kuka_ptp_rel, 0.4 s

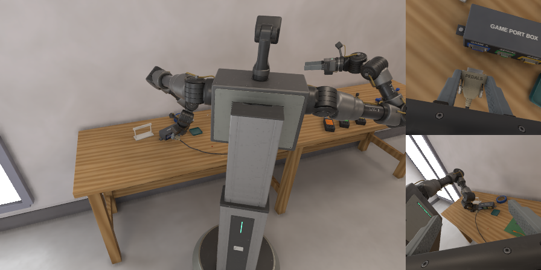R joints 37 69 7 138 -45 37 -64, 355 -226 560, 15 97 -19, 97 -18 -18, 110. L joints 79 49 -134 126 -76 -56 53, 345 455 61, 27 42 -87, 83 -56 -1, 40. Torso joints 832. Base. Camera -942 35 1007, 81 15 -57, 19 -98 0

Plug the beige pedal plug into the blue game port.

R: PTP_REL {A1 -0.94, A2 0.16, A3 0.68, A4 -0.36, A5 0.05, A6 0.44, A7 -0.47}
L: PTP_REL {A1 -5.04, A2 6.60, A3 8.01, A4 -6.03, A5 9.87, A6 2.11, A7 -19.68}
L: GRIP(30.2)
